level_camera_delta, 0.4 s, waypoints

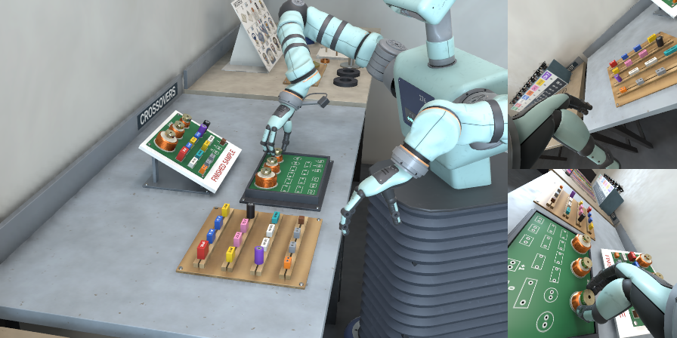R 68 634 1527, 0 100 1, -73 1 -68, 29, tips 13 18 105, 18 60 105, 3 61 106. L 209 544 977, 0 100 0, 97 0 25, 81, tips 13 10 103, 18 -89 104, 3 -90 105. Base. Camera 1538, 0 41 91, 100 -1 0

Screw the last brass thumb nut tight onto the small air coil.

R498499500498439499499t500499500i501500500m500500500 L500500500501499500500 B500500500
